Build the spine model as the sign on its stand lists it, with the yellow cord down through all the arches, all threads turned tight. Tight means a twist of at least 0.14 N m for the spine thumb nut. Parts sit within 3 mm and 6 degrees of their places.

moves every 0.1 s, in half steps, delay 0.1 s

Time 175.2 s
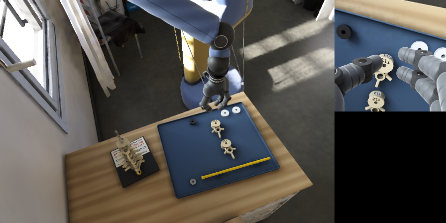C555 R533714403499600500590500543021t500477676i515521678m485521678e444578437

R553518525
R532510518
R515502508
hold
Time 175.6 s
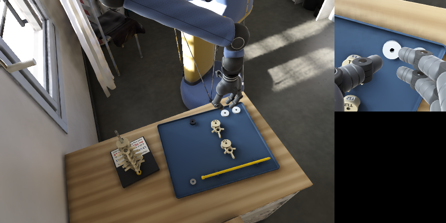C555 R543718408500600500590500543021t500477676i515521678m485521678e449583430

hold
hold
R501498502
hold
R501498502
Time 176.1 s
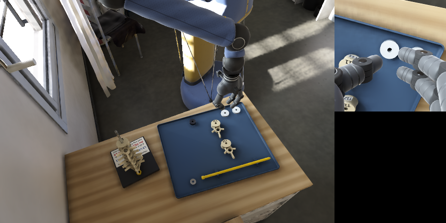C555 R543718408500600500590500544021t500477676i515521678m485521678e449583430

R500498500
hold
R501498502
hold
R501498504
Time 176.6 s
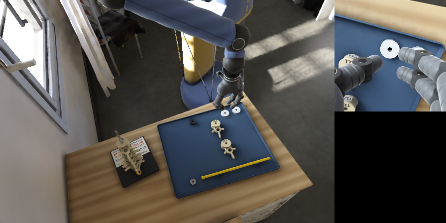C555 R543718407500600500590500543021t500477676i515521678m485521678e449584430

R499508504
R499520502
R499534502498502501500e505524486
R499542502
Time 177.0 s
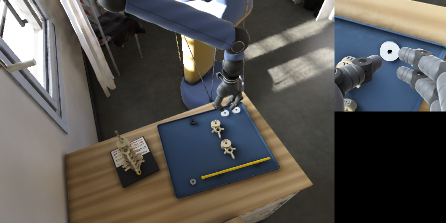C555 R543723407500600500590500543021t500477676i515521678m485521678e449586428

R499538504500500500500
R501526502
R501512504
hold
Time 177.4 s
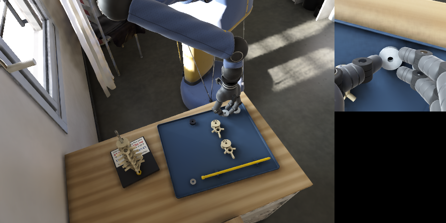C555 R543730408500600500590500543021t500477676i515521678m485521678e450591426

R501496502
Rt500501501i500497500m500498501
Rt500504501i500495500m500496501
Ri500495500m500495500
